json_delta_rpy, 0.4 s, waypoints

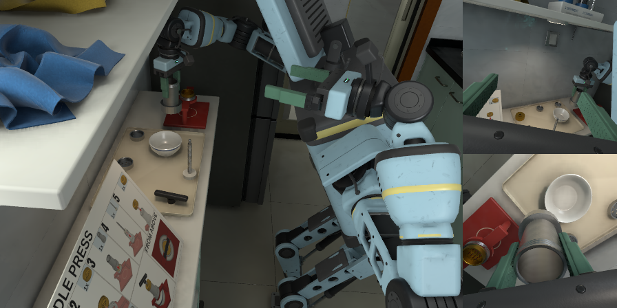R 566 -209 197, 0 0 -100, 43 90 0, 51. L 275 264 490, 89 -45 -7, -46 -89 -5, 110. Base. Camera 374 886 789, -2 -79 -61, -100 -3 7

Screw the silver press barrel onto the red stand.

{"right": {"position": {"x": 1.6, "y": -150.1, "z": -1.8}, "rotation": {"roll": 0.0, "pitch": 0.2, "yaw": 27.5}, "grip": 0.36}, "left": {"position": {"x": -0.2, "y": 0.1, "z": 0.0}}, "base": {"forward": 0.0, "left": -0.1, "turn_left": 0.0}}
